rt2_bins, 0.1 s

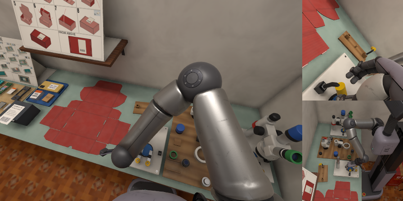R 305 93 102, 0 -1 -100, 99 -16 0, 31, tips 12 17 105, 20 61 105, 5 61 106, -9 34 55. Base. Camera 124 6 682, 59 5 -81, 8 -100 0

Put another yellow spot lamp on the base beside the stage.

0 132 130 139 128 126 140 149 128 128 128 128 128 128 128 128 128 128 128 128 128 128 128
